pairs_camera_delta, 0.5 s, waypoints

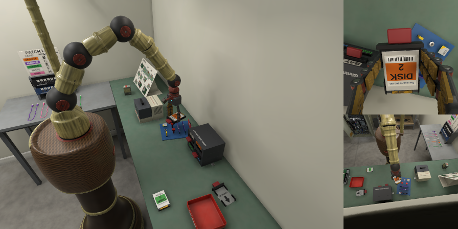R 17 17 1309, 1 80 60, -64 -46 61, 75. Base. Camera 1036, -2 -80 -60

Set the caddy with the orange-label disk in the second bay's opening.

position x=+0 y=-1 z=-1 rotation rx=+0.0 ry=+0.0 rz=-0.1 grip=-9 | base forward=+35 left=-132 turn_left=-0.2
